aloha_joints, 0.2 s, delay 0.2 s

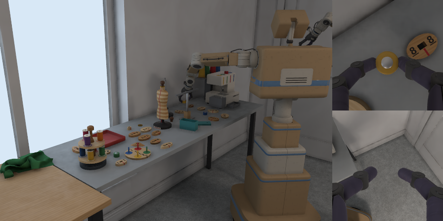R joints 149 54 -110 106 -71 12 -139, 488 -322 482, 68 18 -71, 26 -97 0, 28, tips 0 -23 146, 0 22 147. L joints 86 64 -118 71 -28 -5 -156, 506 577 67, 51 12 -85, 23 -97 0, 25, tips 0 20 145, 0 -21 146. Torso joints 485. Base. Camera -1845 875 721, 95 -6 -30, -7 -100 0
[1.499, 1.116, -2.064, 1.235, -0.493, -0.089, -2.720, 0.20, 0.000, 0.020, 0.145, 0.000, -0.021, 0.146, 2.596, 0.946, -1.921, 1.845, -1.235, 0.203, -2.419, 0.22, 0.000, -0.023, 0.146, 0.000, 0.022, 0.147, 0.485, 0.000, 0.000, 0.000]

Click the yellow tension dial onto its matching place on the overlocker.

[1.725, 1.167, -2.001, 1.478, -0.758, -0.170, -2.703, 0.08, 0.000, 0.000, 0.136, 0.000, 0.010, 0.132, 2.595, 0.945, -1.921, 1.844, -1.234, 0.203, -2.420, 0.23, 0.000, -0.023, 0.147, 0.000, 0.022, 0.147, 0.485, 0.000, 0.000, 0.000]
